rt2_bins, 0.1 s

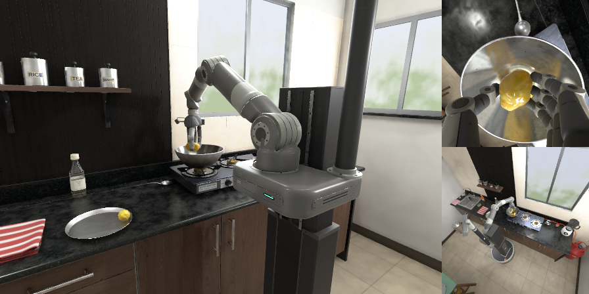R -5 -679 1070, 6 9 -99, -58 -81 -11, 56, tips 0 -40 176, 30 37 178, 0 39 178, -30 33 177. Base. Camera 585 495 1346, -54 -81 -21, -83 55 1

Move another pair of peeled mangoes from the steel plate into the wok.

0 128 128 118 128 128 128 186 128 128 128 128 128 128 128 128 128 128 128 128 128 128 128
